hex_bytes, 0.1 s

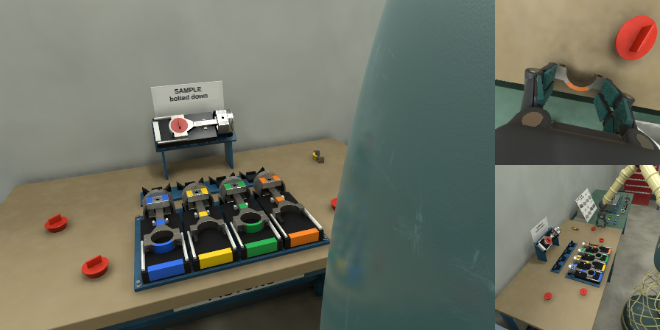R 453 446 887, -1 100 0, -24 -1 97, 75. Base. Camera 473, -1 41 91, 100 4 0

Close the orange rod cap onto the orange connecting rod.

8E57817C57FF80989B65E800800800
